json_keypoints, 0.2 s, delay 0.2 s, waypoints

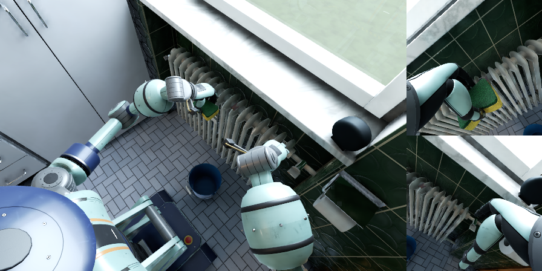R 570 -132 925, 0 0 -100, 100 0 0, 96, tips 15 -12 123, 21 106 124, 4 106 125, -13 107 122. L 621 178 843, 10 1 -99, -99 0 -10, 44, tips 16 -13 125, 21 -73 125, 4 -72 125, -13 -68 122. Camera 269 -204 1554, 31 36 -88, 75 -66 0
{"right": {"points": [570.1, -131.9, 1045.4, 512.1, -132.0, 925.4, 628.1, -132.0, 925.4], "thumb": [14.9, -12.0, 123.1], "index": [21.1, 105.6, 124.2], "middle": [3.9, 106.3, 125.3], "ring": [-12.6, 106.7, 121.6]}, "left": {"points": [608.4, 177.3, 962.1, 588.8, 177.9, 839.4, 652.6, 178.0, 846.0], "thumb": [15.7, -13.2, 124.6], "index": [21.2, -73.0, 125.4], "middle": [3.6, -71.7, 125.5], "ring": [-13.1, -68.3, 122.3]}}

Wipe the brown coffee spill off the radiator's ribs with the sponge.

{"right": {"points": [570.6, -132.1, 1005.5, 512.6, -132.2, 885.5, 628.6, -132.3, 885.5]}, "left": {"points": [609.1, 177.6, 922.3, 596.7, 178.6, 800.6, 644.0, 178.0, 805.0], "thumb": [15.6, -23.0, 123.6], "index": [21.2, -68.1, 124.5], "middle": [3.9, -70.4, 125.0], "ring": [-12.9, -65.6, 121.8]}}
